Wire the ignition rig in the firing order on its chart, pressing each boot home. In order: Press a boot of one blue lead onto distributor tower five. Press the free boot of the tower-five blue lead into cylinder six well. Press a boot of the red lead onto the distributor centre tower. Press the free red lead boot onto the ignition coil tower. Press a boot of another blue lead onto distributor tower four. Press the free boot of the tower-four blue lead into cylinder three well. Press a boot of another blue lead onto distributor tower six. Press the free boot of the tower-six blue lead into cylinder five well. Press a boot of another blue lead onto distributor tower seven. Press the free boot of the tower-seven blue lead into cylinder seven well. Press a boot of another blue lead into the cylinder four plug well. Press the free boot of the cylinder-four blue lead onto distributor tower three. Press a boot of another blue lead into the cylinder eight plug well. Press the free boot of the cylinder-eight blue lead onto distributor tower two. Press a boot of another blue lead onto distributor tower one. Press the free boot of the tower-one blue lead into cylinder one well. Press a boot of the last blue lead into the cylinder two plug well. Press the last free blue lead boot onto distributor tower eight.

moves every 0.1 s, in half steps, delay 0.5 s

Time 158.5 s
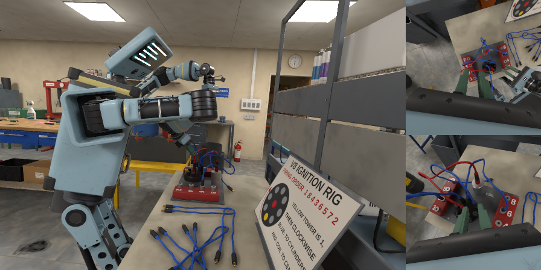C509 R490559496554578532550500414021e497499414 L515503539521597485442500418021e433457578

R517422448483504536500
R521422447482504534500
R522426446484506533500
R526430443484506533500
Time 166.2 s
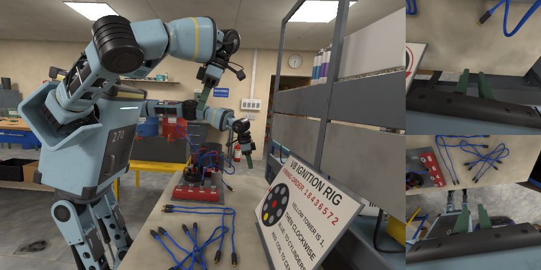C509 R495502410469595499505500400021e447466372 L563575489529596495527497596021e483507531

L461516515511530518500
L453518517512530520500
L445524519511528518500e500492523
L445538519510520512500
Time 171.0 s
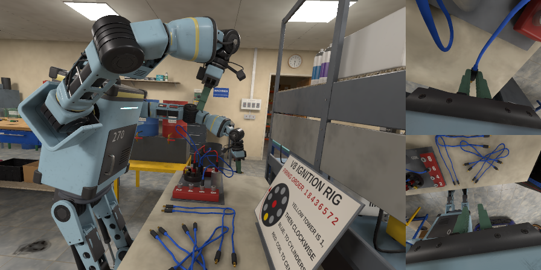C509 R495502410469595499505500400021e447466372 L555592520513599501489500599013e481513550

L500490521497462505500
L499490519497462505500
L497492519497464503500
L497492519497464503500
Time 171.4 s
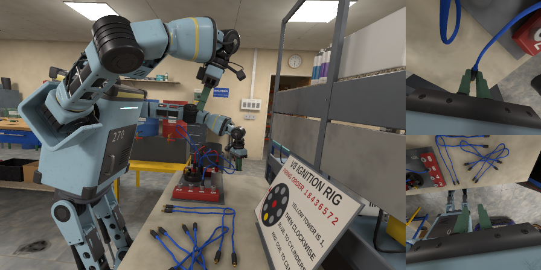C509 R495502410469595499505500400021e447466372 L556590525508600503462500592013e482513549

L495490520497464503500
L493490521497464503500e499488511
L492490523495464504500e497486518
L482486532491468505500
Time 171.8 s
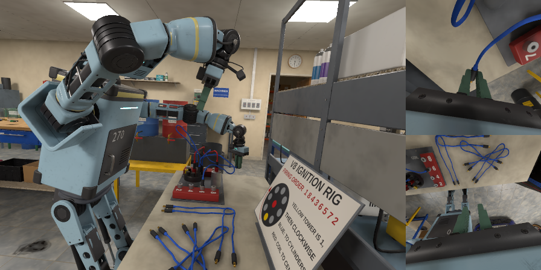C509 R495502410469595499505500400021e447466372 L556588529504600503437500578013e482513548

L472484543488474508500
L469484540478482510500
L469490529470490512500
L470494521466494513500
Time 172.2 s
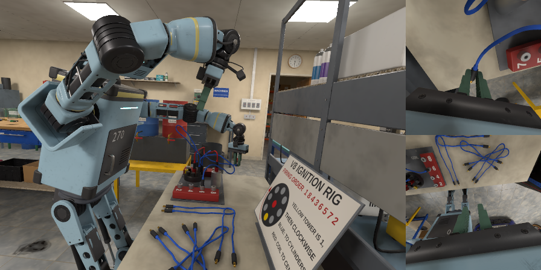C509 R495502410469595499505500400021e447466372 L555586534501600502418500557013e481512551

L474494518464494514500
L471496516464494514500
L471496514466494513500
L469498515466492512500
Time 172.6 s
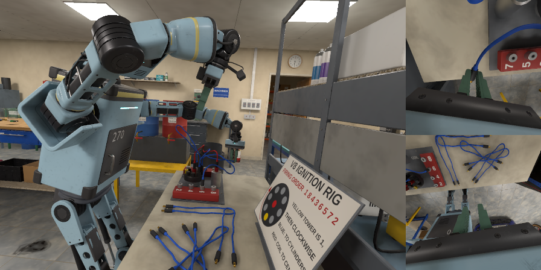C509 R495502410469595499505500400021e447466372 L550582541496600491408500539013e478508562

L468498513464492512500
L468496513464494512500
L470496512465494510500
L470496512465494510500
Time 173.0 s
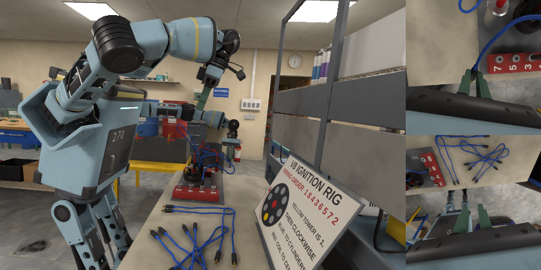C509 R495502410469595499505500400021e447466372 L543581546487593465406500534013e475512571

L468498513463494510500
L468498511465494510500
L467498509467494509500
L461500500471494508500
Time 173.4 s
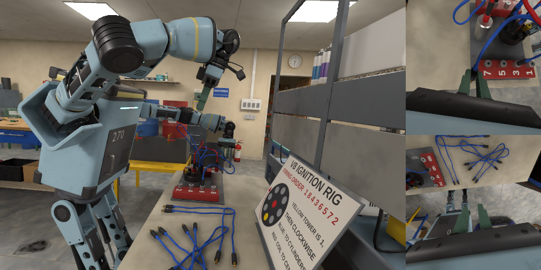C509 R495502410469595499505500400021e447466372 L536580549482579441404500529013e471518577

L453502494475494507500
L450502483480496503500
L450504470482496503500
L452506461484494502500e458500543
